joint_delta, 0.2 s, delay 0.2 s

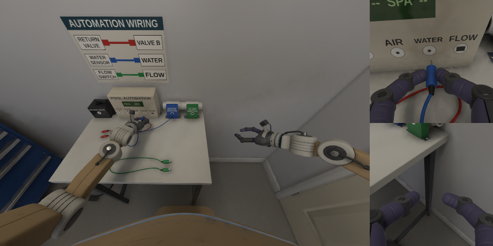R joints 26 65 -49 106 -21 -6 151, 466 -280 91, 64 53 -56, 64 -77 0, 28, tips 0 -23 146, 0 22 146. L joints 18 15 -24 84 5 -36 113, 597 251 55, 88 -5 -47, -5 -100 0, 7, tips 0 12 145, 0 -11 146. Torso joints 585. Base. Head 0 49. Camera 95 -2 591, 66 0 -75, 0 -100 0

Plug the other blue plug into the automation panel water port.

R500500500500500501500501t500500500i500500500 L507494496489510502494493t500489496i500519491 B500500500
